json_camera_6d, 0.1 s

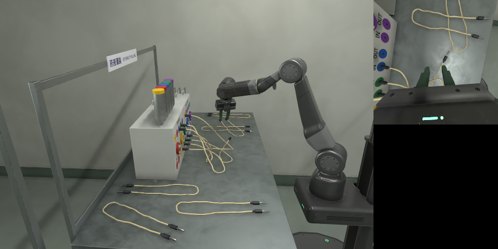R 225 -41 1549, 1 77 64, 99 -9 9, 30. Base. Camera 686, -5 -93 -36
{"arm": {"position": [0.225, -0.041, 1.549], "rotation": [-0.127, -0.634, 0.763, 0.992, -0.090, 0.090], "gripper": 0.030}, "base": [0.000, 0.000, 0.000]}

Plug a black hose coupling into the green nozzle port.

{"arm": {"position": [0.245, -0.028, 1.570], "rotation": [0.129, -0.601, 0.788, 0.988, 0.006, -0.157], "gripper": 0.030}, "base": [0.000, 0.000, 0.000]}
